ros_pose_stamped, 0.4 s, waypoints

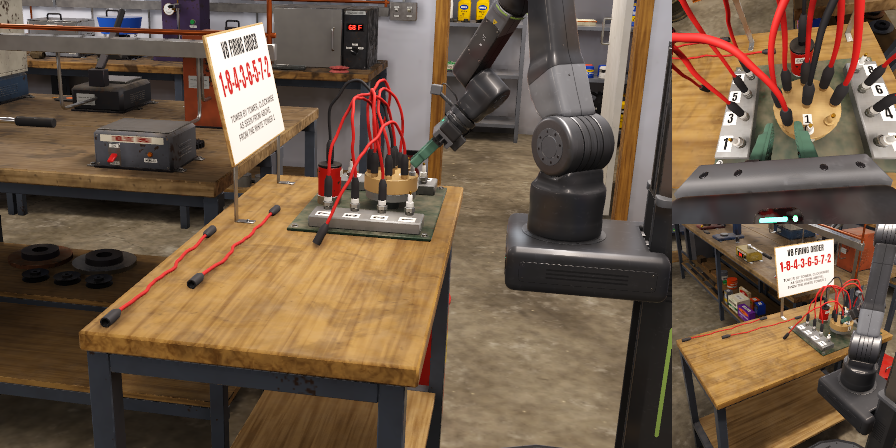R 387 -224 136, 68 8 -73, 7 -100 -4, 28. Base. Camera 190 1677 576, 19 -94 -30, -98 -20 2
pose: {position: {x: 0.3866, y: -0.2243, z: 0.1364}, orientation: {x: -0.928, y: -0.024, z: -0.369, w: 0.031}}
gripper: {position: 0.0283}
base: {forward: 0.0000, left: 0.0000, turn_left: 0.000}

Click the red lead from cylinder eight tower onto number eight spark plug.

pose: {position: {x: 0.3577, y: -0.1585, z: 0.1354}, orientation: {x: -0.961, y: 0.103, z: -0.239, w: 0.089}}
base: {forward: 0.0001, left: 0.0000, turn_left: 0.000}
